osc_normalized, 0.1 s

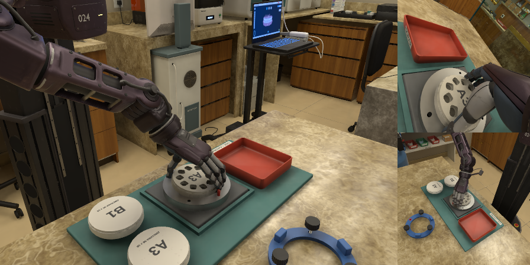R 484 -179 49, 0 5 -100, 97 24 1, 81, tips 13 -16 100, 18 91 104, 4 92 105, -11 89 102, -23 88 86. Base. Camera 699 -678 427, -34 82 -45, 92 39 0

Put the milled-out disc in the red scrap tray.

[0.000, 0.000, 0.000, 0.000, 0.000, 0.000, -0.98, -0.001, 0.026, 0.008, 0.000, 0.000, 0.000, 0.000, 0.000, 0.000, 0.000, 0.000, 0.000, 0.000, 0.000, 0.000, 0.000, 0.000, 0.000]
